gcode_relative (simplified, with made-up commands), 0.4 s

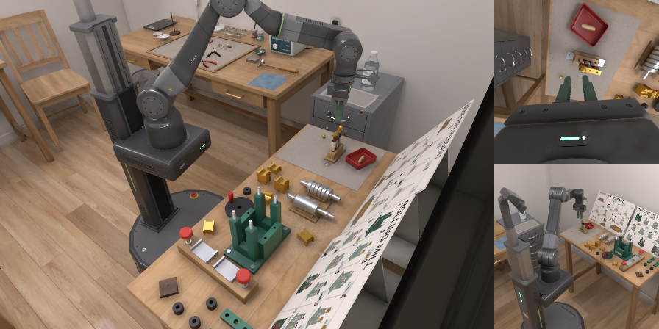R 656 206 145, 0 0 -100, 16 -99 0, 22. Base. Camera 900 -751 753, -42 64 -64, 87 49 -7

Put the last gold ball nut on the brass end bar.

G91 G1 X-12.7 Y11.4 Z-7.9 A0.1 B0.1 C39.0 S21.6
